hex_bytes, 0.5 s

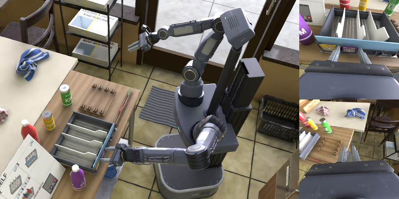R -6 1305 1390, -82 57 -3, -3 1 100, 16. L -111 1513 803, -81 53 26, 30 -1 95, 57. Base. Camera 2383, 6 79 61, 100 -8 0

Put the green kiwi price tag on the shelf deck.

800800800800800800D9E85086974F8008008007B5800800800
